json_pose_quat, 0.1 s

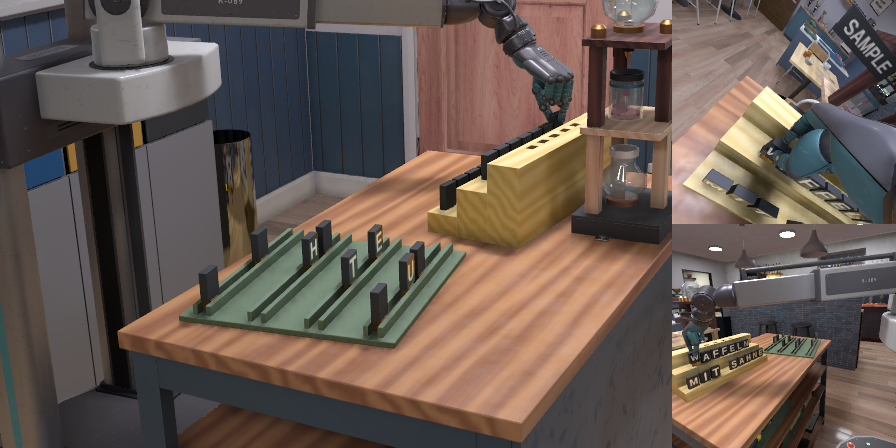R 791 293 141, 1 0 -100, 98 -19 1, 0, tips 16 42 121, 16 65 122, 7 33 70, -8 28 64, -17 31 57. Camera 1322 -1745 664, -42 85 -33, 90 42 -5
{"arm": {"position": [0.791, 0.293, 0.141], "rotation": [0.003, 0.773, 0.635, 0.004], "gripper": 0.000, "thumb": [0.016, 0.042, 0.121], "index": [0.016, 0.065, 0.122], "middle": [0.007, 0.033, 0.070], "ring": [-0.008, 0.028, 0.064], "little": [-0.017, 0.031, 0.057]}}

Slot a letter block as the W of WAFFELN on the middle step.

{"arm": {"position": [0.791, 0.292, 0.136], "thumb": [0.018, 0.055, 0.115], "index": [0.017, 0.052, 0.119], "ring": [-0.008, 0.028, 0.063]}}
